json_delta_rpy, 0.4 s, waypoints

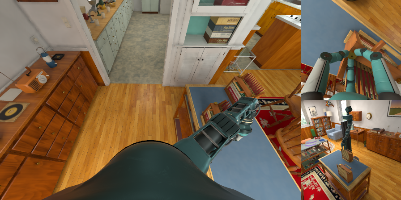R 332 -494 1063, 0 -6 -100, 100 4 0, 17, tips 0 -15 151, 17 10 152, -14 8 152. Base. Camera 103 0 1726, 59 1 -81, 1 -100 0

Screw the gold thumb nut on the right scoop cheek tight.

{"arm": {"position": {"x": 1.5, "y": 0.4, "z": -0.2}, "rotation": {"roll": -0.2, "pitch": -0.2, "yaw": -0.3}, "grip": 0.13, "thumb": {"thumb_x": 0.0, "thumb_y": -1.2, "thumb_z": 0.1}, "index": {"index_x": 0.6, "index_y": 0.1, "index_z": 0.6}, "middle": {"middle_x": -1.6, "middle_y": 0.8, "middle_z": 0.0}}, "base": {"forward": -0.1, "left": 0.0, "turn_left": 0.0}}
